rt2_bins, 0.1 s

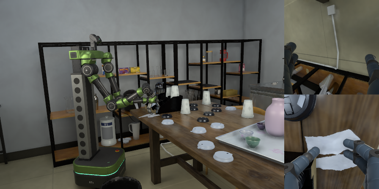R 640 -175 795, 0 0 -100, -71 -71 0, 45, tips 0 -32 145, 12 30 147, -12 30 147. L 545 390 564, 47 17 -87, -81 -31 -50, 126, tips 0 75 145, 12 -74 147, -12 -73 147. Base. Camera 958 -1989 1276, -22 96 -17, 98 22 -5

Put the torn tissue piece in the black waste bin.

0 128 128 124 128 128 128 163 128 128 128 128 128 128 128 128 128 128 128 128 128 128 128 0 128 128 128 128 128 128 128 128 128 128 128 128
